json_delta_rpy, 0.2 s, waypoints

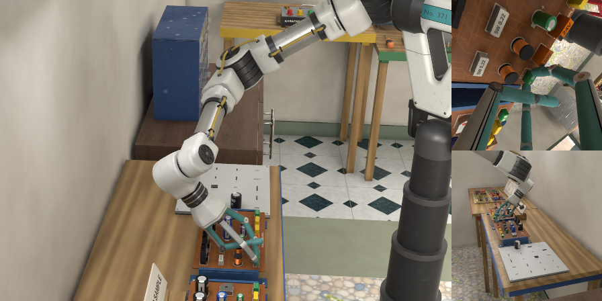R 453 -172 43, -44 46 -77, -54 55 64, 38, tips 0 46 164, 15 6 198, -13 7 197. Base. Camera 1445 790 1033, -61 -65 -45, -74 67 2

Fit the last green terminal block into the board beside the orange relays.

{"arm": {"position": {"x": 0.0, "y": -0.7, "z": -5.3}, "rotation": {"roll": -0.1, "pitch": 0.1, "yaw": 0.0}, "grip": 0.13, "thumb": {"thumb_x": 0.0, "thumb_y": 0.1, "thumb_z": -0.2}, "index": {"index_x": -15.7, "index_y": -2.9, "index_z": -4.7}, "middle": {"middle_x": 15.2, "middle_y": -4.0, "middle_z": -4.3}}}
